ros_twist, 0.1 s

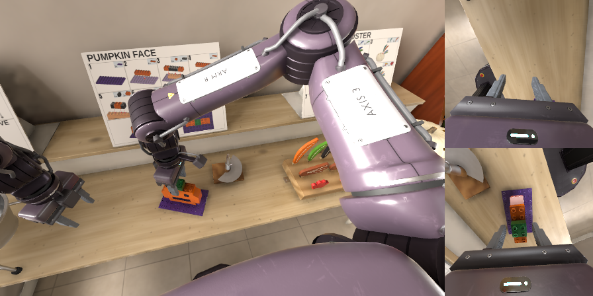R 426 9 123, -1 0 -100, -86 51 0, 56. L 427 279 129, 0 -1 -100, 88 -48 0, 56. Base. Camera 128 -25 607, 61 -22 -76, -34 -94 0

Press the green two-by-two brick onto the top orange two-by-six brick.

right_twist: {linear: {x: 0.000, y: -0.065, z: 0.128}, angular: {x: 0.00, y: 0.00, z: 0.00}}
right_gripper: {position: 0.090}
left_twist: {linear: {x: 0.000, y: 0.000, z: 0.000}, angular: {x: 0.00, y: 0.00, z: 0.00}}
left_gripper: {position: 0.056}
cmd_vel: {linear: {x: 0.000, y: 0.000}, angular: {z: 0.00}}
